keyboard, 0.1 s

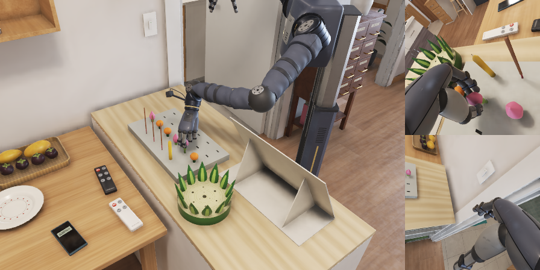R 109 504 1663, 0 100 0, -100 0 6, 96, tips 15 -12 123, 21 106 124, 4 106 125, -13 107 122, -28 104 102. L -60 874 1110, -1 100 0, 22 0 98, 20, tips 15 -27 124, 24 -62 125, 6 -63 125, -10 -41 63, -21 -39 57. Base. Camera 959, 1 60 80, 100 -2 0

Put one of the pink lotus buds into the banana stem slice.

L> r15 s1 x14
